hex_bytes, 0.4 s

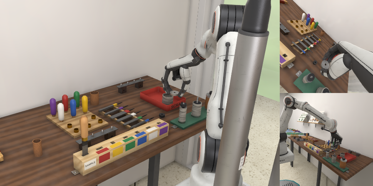R 178 579 1340, -3 100 2, -82 -3 57, 34, tips 21 37 176, 33 92 178, 9 93 178, -15 60 80, -31 59 72. Base. Camera 1512, 2 40 91, 100 -4 0

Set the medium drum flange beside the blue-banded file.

931974B4B800800800DCE800800800800800800800800800800800800800800800800800800
